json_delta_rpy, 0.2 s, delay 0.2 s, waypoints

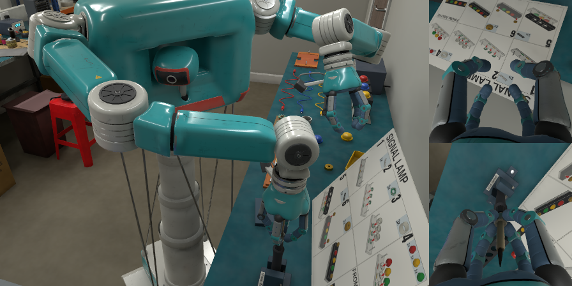R 522 -9 968, -1 0 -100, 84 54 -1, 12, tips 0 -13 123, 13 0 123, 0 13 123, -13 0 123. L 437 234 1099, 47 -6 -88, -88 -15 -46, 40, tips 0 27 123, 26 0 123, 0 -26 123, -26 0 123. Base. Camera 871 -360 1489, -73 42 -54, 51 86 -1

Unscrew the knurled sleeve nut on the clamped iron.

{"right": {"position": {"x": -0.2, "y": -0.2, "z": 0.1}, "rotation": {"roll": 0.0, "pitch": 0.1, "yaw": -15.9}, "grip": 0.18, "thumb": {"thumb_x": 0.0, "thumb_y": -5.6, "thumb_z": 0.3}, "index": {"index_x": 3.7, "index_y": 0.0, "index_z": 0.3}, "middle": {"middle_x": 0.0, "middle_y": 5.4, "middle_z": 0.3}, "ring": {"ring_x": -4.7, "ring_y": 0.0, "ring_z": 0.4}}, "left": {"position": {"x": 0.4, "y": -0.7, "z": 0.2}, "rotation": {"roll": -0.8, "pitch": -0.1, "yaw": -0.3}, "thumb": {"thumb_x": 0.0, "thumb_y": 0.4, "thumb_z": 0.0}, "index": {"index_x": 0.3, "index_y": 0.0, "index_z": 0.1}, "middle": {"middle_x": 0.0, "middle_y": -0.4, "middle_z": 0.1}, "ring": {"ring_x": -0.3, "ring_y": 0.0, "ring_z": 0.1}}, "base": {"forward": -0.1, "left": 0.0, "turn_left": 0.0}}
